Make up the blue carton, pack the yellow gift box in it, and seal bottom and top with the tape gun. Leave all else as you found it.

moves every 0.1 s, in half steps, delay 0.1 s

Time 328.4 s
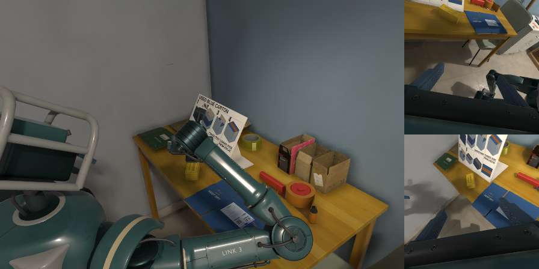C528 R483610428495566575599510498110e534618351 L373648474580559490502480402110e289645423

hold
R500496500 L500496500
R500486500e500486500 L500486500e500486500
R500472500e500472498 L500472500e500472500
R500460500e500462500 L500460500e500462500
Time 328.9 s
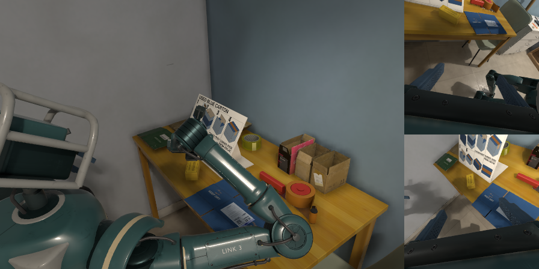C528 R483606428495566575599510498110e534615351 L373644474580559490502480402110e289641423

R500452500e498456506 L500452500e500456502
R500450500e498454506 L500450500e500452502
R500456500e500456500 L500456500e500456500
R500458500e500456500 L500456500e500456500
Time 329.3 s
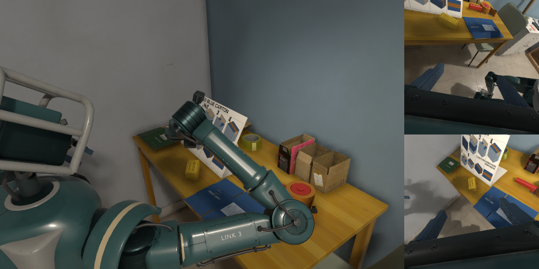C528 R483596428494566575599510498110e534605352 L373633474580559490502480402110e289631423

R500458500e500458498 L500458500e500458500
R500460500e500460500 L500460500e500460500
R500462500e500462500 L500462500e500462500
R500462500e500462500 L500462500e500462500
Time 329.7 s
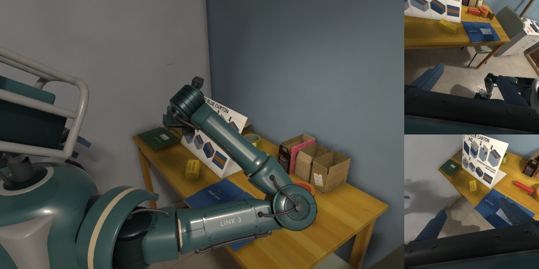C528 R483588428495566575599510498110e534598352 L373625474580559490502480402110e289624423

R500462500e500462500 L500462500e500462500
R500460500e500460500 L500462500e500462500
R500462500e500462498 L500462500e500462500
R500466500e500464498 L500466500e500464498
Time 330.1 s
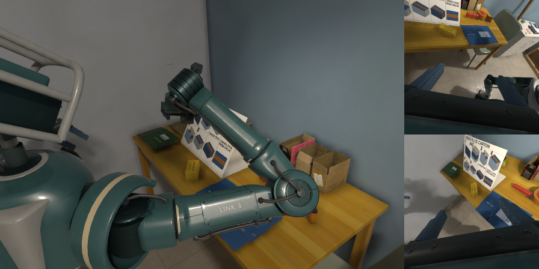C528 R483578428495566575599510498110e534588352 L373616474580559490502480402110e289614423

R500476500e502468492 L500474500e502468496
R500488500 L500488500
hold
hold
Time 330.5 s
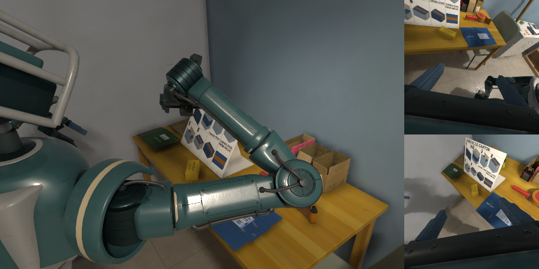C528 R483575428495566575599510498110e534584351 L373613474580558490502480402110e289610423

hold
hold
R500498500 L500498500
B502498495
B508494484
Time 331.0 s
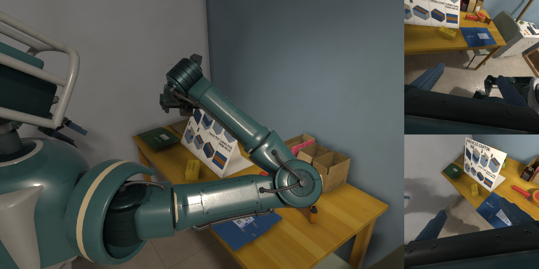C528 R483575428495566575599510498110e534583351 L373612474580559490502480402110e289610423

B515489470
B521484456
B526479444
B530475436
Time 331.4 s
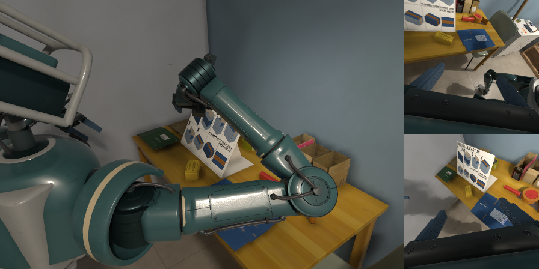C528 R495575424501566575599510490110e540583343 L390612479579558483494480402110e302610435

B532473431
B533473429
B533473429
B531474433
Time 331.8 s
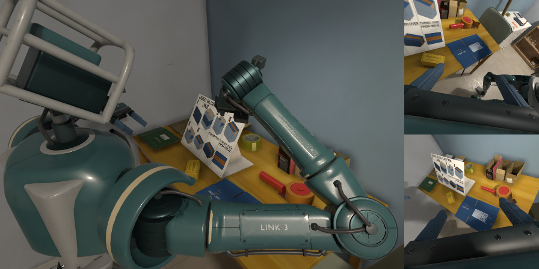C528 R525575410517566573595510469110e552583321 L433612485574559467473480406110e338610461

B528477440
B524481449
B518486460
B512491473
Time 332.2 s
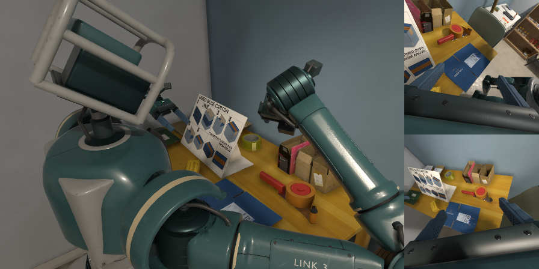C528 R550575390531566569586511451110e558583297 L476612483566559453455480413110e380609479

B505496488
hold
hold
hold
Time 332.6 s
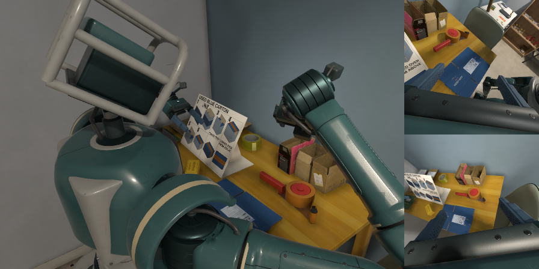C528 R553575386533566568585510448110e559583294 L482612482564559451452480415110e383610480

hold
hold
hold
R493544514494502510491 L504544502517512511485
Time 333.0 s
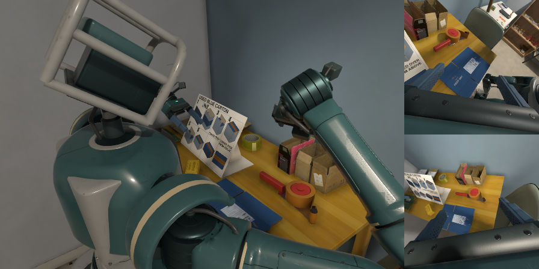C528 R553575386533566567585510448110e559583294 L482612482564559451452480414110e383610480

R487588529489506521482 L510586504533524523470
R485604533485506523500 L510600508537528526500e535484524
R483602531485506523488 L506600510537528526471e547524516
R483600531487506523500 L506598508537528526500e557540512
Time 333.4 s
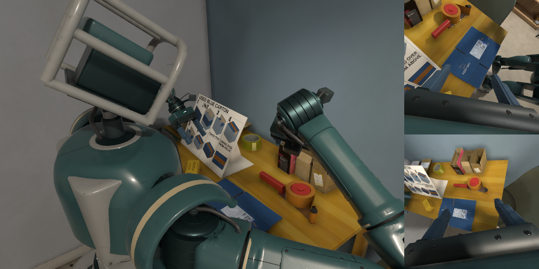C528 R550595393525577559580518443083e560590300 L484633483542581458438492422077e391607485

R483600531487506523490 L508598508537526526474
R483600531487506523500 L508596510537526526500
R483600533487506523490 L504594510537526524491
R483600533485506523500 L502588508529522519500
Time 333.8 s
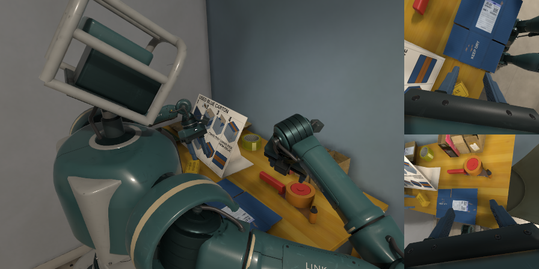C528 R547615399514585551574525438069e561597305 L486651485521594475426498433050e400614486

R483600531485506523490 L500584506521514513500
R483598531487506523500 L498584504517510511500
R483596531487506523490 L496578502512510509500
R483596529487506523500 L498546500508506504500
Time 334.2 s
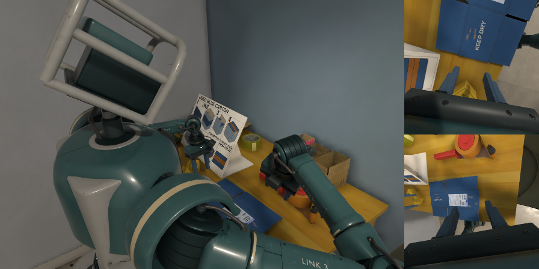C528 R543637406501591541566530432051e560607313 L486670487508599488419499442050e406620485

R485596525487506523500
R489592517489506519500
R492588510491506516500 L500500500
R494584504491504516500
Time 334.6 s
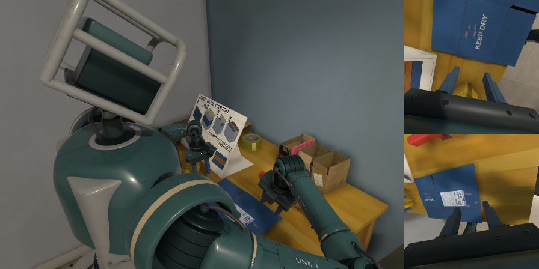C528 R540658411488594532558533426046e557617319 L486674487507599490418500443050e407622484

R496578500493504514500
R498548498496502508500
hold
hold
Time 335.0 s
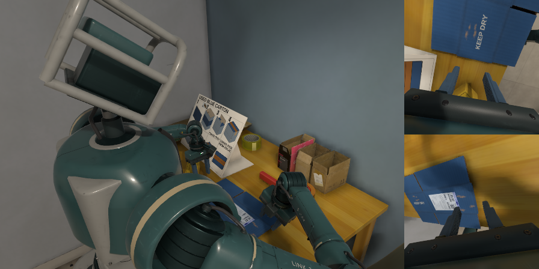C528 R539672411480594528554535423046e554623320 L486674487507599490418500443050e407622484

hold
R490520508 L494522498
R479542517 L488544497
R473552521 L486550497
R475548519e489516523 L488546497
